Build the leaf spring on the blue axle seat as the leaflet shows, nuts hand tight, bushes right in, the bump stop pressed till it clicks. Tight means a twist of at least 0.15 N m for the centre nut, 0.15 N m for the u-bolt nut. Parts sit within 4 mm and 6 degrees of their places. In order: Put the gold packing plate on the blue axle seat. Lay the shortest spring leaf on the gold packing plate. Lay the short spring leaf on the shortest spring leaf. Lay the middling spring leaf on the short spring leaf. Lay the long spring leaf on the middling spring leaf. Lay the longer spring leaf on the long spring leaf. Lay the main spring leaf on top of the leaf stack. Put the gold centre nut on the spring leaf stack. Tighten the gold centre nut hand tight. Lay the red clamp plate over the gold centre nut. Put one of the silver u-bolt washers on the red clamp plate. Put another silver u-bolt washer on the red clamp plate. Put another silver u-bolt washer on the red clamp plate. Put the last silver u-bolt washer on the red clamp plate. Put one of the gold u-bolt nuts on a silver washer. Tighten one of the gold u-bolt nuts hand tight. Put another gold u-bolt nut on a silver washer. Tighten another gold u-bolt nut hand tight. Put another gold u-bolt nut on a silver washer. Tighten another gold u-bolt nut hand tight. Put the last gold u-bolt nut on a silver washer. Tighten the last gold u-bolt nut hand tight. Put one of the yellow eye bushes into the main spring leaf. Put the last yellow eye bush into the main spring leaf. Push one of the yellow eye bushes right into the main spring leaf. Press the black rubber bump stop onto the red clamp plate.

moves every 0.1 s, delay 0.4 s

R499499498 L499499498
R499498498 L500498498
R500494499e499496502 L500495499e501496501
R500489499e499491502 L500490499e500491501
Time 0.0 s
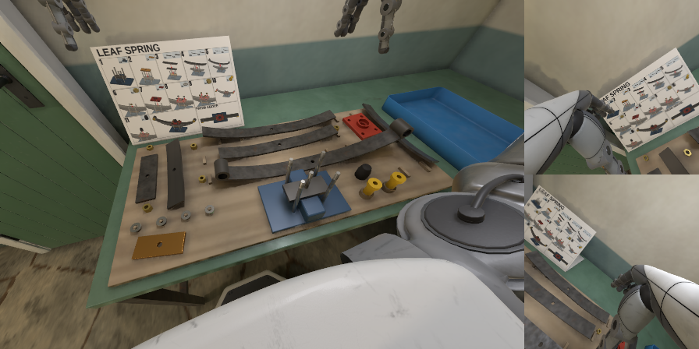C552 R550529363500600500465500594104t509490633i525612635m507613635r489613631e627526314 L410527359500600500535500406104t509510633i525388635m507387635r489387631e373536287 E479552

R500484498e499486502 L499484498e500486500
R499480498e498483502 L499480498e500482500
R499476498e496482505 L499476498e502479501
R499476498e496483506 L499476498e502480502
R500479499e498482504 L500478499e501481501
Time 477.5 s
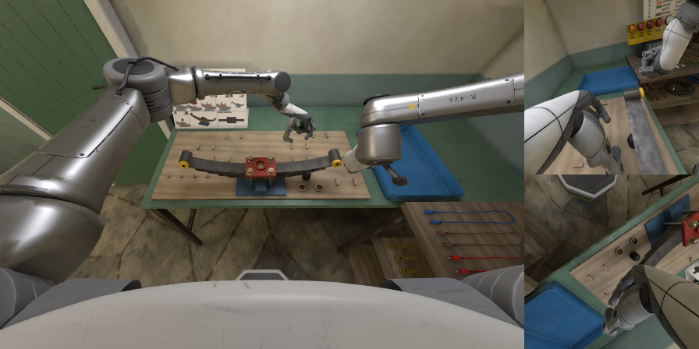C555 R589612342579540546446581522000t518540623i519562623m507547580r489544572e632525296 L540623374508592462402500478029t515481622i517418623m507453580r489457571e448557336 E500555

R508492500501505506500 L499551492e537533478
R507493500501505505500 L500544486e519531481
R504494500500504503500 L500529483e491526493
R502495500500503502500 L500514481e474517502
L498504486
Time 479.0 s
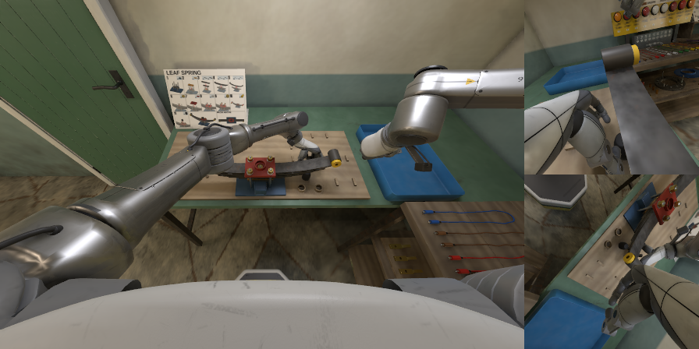C555 R597606343577554533436569534000t518540623i519562623m507547580r489544572e639521282 L551658367507591460401502486029t515481622i517418623m507453580r489457571e466584326 E500555

hold
hold
hold
L497504494499500500500
L495510491498500500500
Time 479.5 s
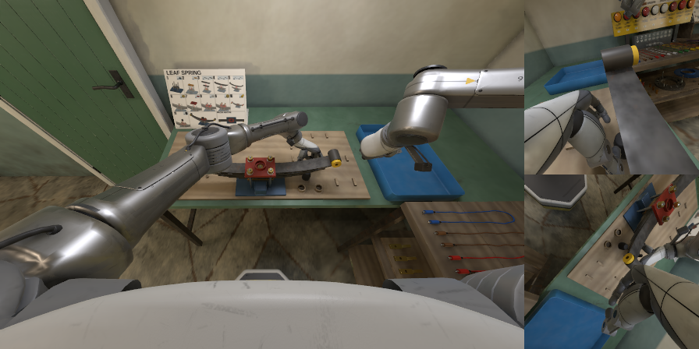C555 R597606343577554533436569534000t518540623i519562623m507547580r489544572e639521282 L551657367507591460401502486029t515481622i517418623m507453580r489457571e465584326 E500555

L494513490498500500500
L495512491
R499499499 L497511492
L499509493
L500504495
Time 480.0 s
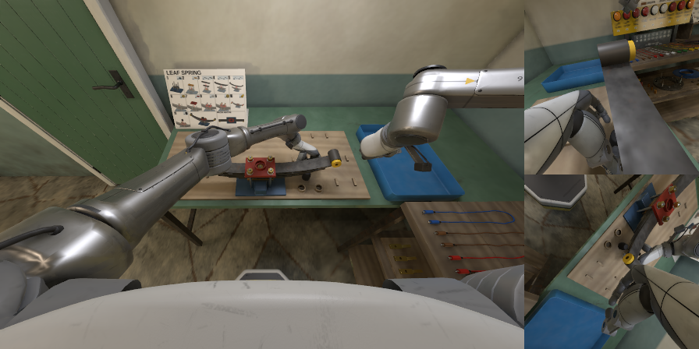C555 R597606343577554533436569534000t518540623i519562623m507547580r489544572e639521282 L550661365507590458401502486029t515481622i517418623m507453580r489457571e464586325 E500555

hold
L498499498
Lt500497500i500503500
Lt501496500i501505500
Lt501495500
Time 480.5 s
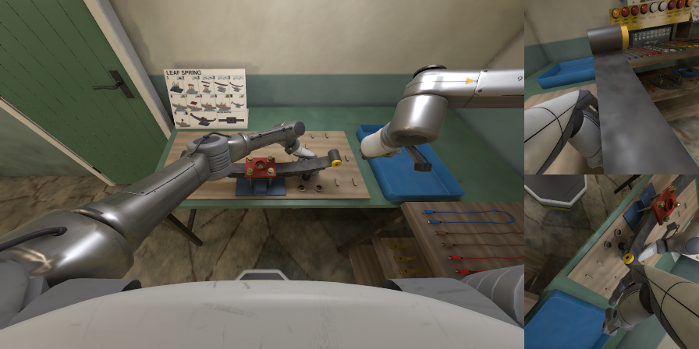C555 R597606343577554533436569534000t518540623i519562623m507547580r489544572e639521282 L550665363507590458401501486029t515481622i517418623m507453580r489457571e464589324 E500555

Lt501496500i501505500
Lt501496500i500505500
Lt501496500i500505500
Lt500500499i500501500
Lt500494498i501507497m500500498r500500499
